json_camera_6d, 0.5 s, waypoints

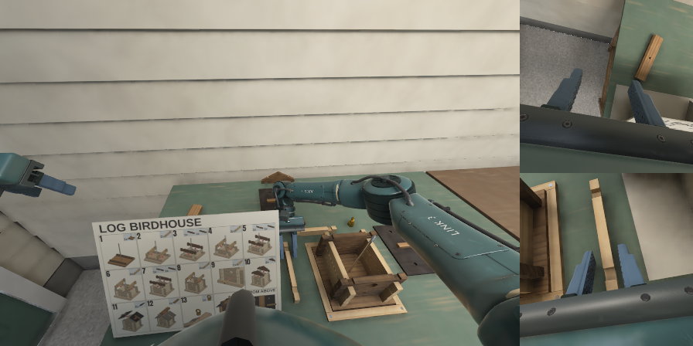R 92 265 567, 5 99 -13, -100 4 -6, 32. L -457 38 377, -3 41 91, 100 -4 6, 63. Base. Head -5 38. Camera 590, 0 -79 -62
{"right": {"position": [0.092, 0.265, 0.567], "rotation": [0.058, -0.133, -0.989, -0.997, 0.045, -0.065], "gripper": 0.032}, "left": {"position": [-0.457, 0.038, 0.377], "rotation": [-0.064, -0.912, 0.406, 0.997, -0.044, 0.057], "gripper": 0.063}, "base": [0.000, 0.000, 0.000], "head": [-0.088, 0.664]}

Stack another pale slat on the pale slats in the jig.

{"right": {"position": [0.092, 0.274, 0.574], "rotation": [0.059, -0.130, -0.990, -0.997, 0.046, -0.065], "gripper": 0.032}, "left": {"position": [-0.457, 0.038, 0.377], "rotation": [-0.064, -0.912, 0.406, 0.997, -0.044, 0.057], "gripper": 0.063}, "base": [0.000, 0.000, 0.000], "head": [-0.088, 0.664]}
